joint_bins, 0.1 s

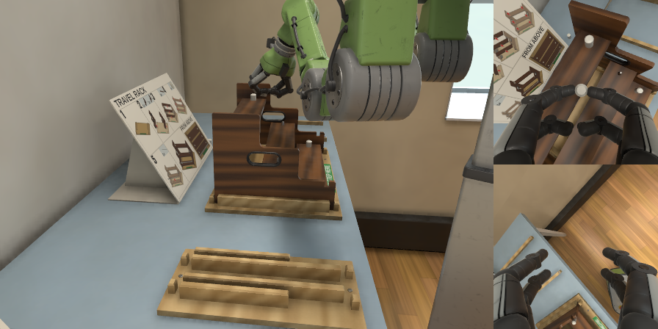R joints 60 -16 84 58 128 138 -101, 313 -605 248, 16 -27 -95, -96 18 -21, 82, tips 18 -49 146, 18 49 147, -18 49 147, -18 -49 147. L joints -47 -8 70 61 123 119 -122, 491 -139 233, 50 -11 -86, -50 -85 -18, 13, tips 18 22 136, 18 -7 142, -18 -11 109, -18 11 108. Torso joints 702. Base. Camera -117 735 458, 56 -74 -38, -79 -61 0

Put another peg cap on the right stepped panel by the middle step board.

128 128 128 128 128 128 128 167 128 128 128 128 128 128 128 128 128 128 128 128 122 141 118 118 130 122 136 0 128 128 128 128 128 128 128 128 128 128 128 128 128 128 128 128
